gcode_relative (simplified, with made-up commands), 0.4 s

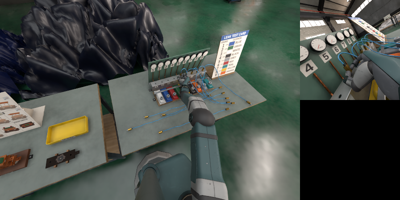R 436 756 886, -14 96 -24, 98 16 8, 0, tips 21 39 107, 18 62 108, 7 45 62. Base. Head 70 60. Camera -38 236 1565, 17 47 -87, 94 -34 0

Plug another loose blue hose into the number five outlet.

G91 G1 X-0.4 Y1.8 Z-4.0 A0.0 B0.0 C0.0 S0.0
